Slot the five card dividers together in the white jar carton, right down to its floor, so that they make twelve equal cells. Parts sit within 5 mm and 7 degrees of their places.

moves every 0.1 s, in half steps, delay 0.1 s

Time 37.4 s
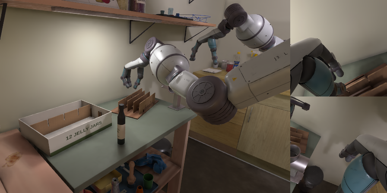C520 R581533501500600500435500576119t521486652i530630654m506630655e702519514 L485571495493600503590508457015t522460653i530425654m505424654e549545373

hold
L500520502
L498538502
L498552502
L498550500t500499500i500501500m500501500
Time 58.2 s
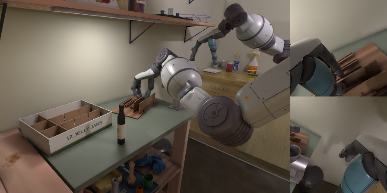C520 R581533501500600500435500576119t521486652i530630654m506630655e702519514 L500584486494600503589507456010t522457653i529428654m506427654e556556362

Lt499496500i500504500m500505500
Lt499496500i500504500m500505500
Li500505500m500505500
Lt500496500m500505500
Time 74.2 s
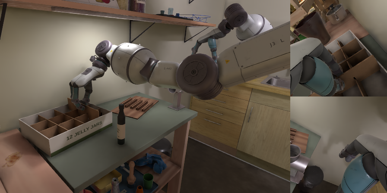C520 R581533501500600500435500576119t521486652i530630654m506630655e702519514 L436580432496600494560508580000t521452653i530433654m505433654e541530380

L502542500
L500534500
L500522500
L500512500
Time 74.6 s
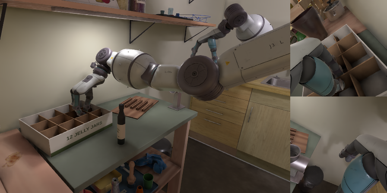C520 R581533501500600500435500576119t521486652i530630654m506630655e702519514 L436586432496600494560508580000t521452653i530433654m505433654e542531381

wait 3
Lt500495499i500503499m500502500
L500502500t501500500i500500501m500501500
Lt500501500i500499500m500499500
L498502500
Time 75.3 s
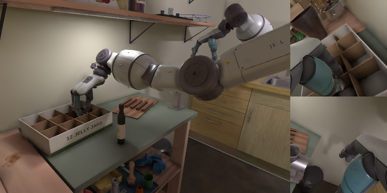C520 R581533501500600500435500576119t521486652i530630654m506630655e702519514 L436586432496600494560508580000t522453653i530432655m505433654e542531381

L498500498t500501499i500499499m500498499
L500494500t500501500i500498500m500498500
L500482500t500505500i500494500m500494500
L500466500t500503500i500496500m500497500
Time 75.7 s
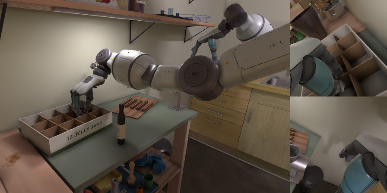C520 R581533501500600500435500576119t521486652i530630654m506630655e702519514 L436585432496600494560508580003t521454652i530431654m505431654e542532381

L502436502t500506500i500494500m500494500
L512410506t500508500i500493500m500493500
L529400520t500510501i500490501m501490501e490492492
L550412532t500512501i500489501m501489501
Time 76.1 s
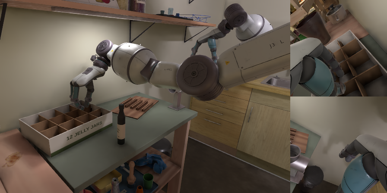C520 R581533501500600500435500576119t521486652i530630654m506630655e702519514 L437571433495600494559508580018t521462653i530423654m505423654e540530379

L567436542t500512500i500489500m500489500
L569456544t500512500i500489500m500489500
L560478538t500507500
L541488526e521512522
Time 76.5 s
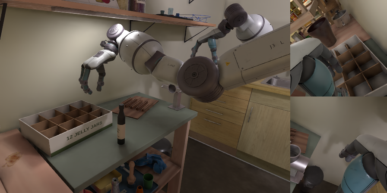C520 R581533501500600500435500576119t521486652i530630654m506630655e702519514 L451559442495600494560508580048t521477653i530408655m506408654e543533380

L519496512e516508519
hold
hold
hold
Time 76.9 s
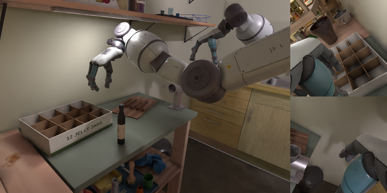C520 R581533501500600500435500576119t521486652i530630654m506630655e702519514 L453558443496600494560508580050t521477653i530407655m506407655e545534383

hold
hold
hold
hold
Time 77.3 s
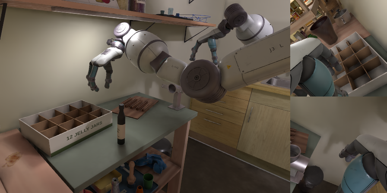C520 R581533501500600500435500576119t521486652i530630654m506630655e702519514 L453558443496600494560508580050t521477653i530407655m506407655e545534383

hold
hold
hold
hold
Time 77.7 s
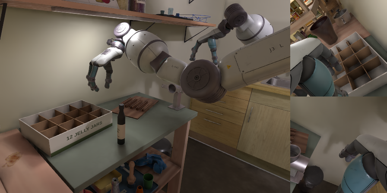C520 R581533501500600500435500576119t521486652i530630654m506630655e702519514 L453558443496600494560508580050t521477653i530407655m506407655e545534383

done
